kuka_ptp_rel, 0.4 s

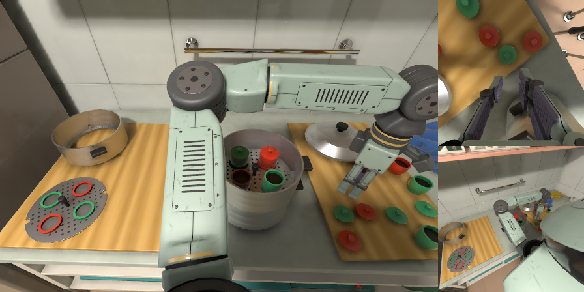R joints -4 109 82 108 69 92 31, 500 -366 145, 0 1 -100, -69 72 1, 29. Torso joints 606. Base. Camera 238 -10 560, 72 -9 -69, -12 -99 0

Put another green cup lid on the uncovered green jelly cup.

PTP_REL {A1 3.83, A2 -3.00, A3 5.51, A4 0.56, A5 4.53, A6 -4.20, A7 -2.76}
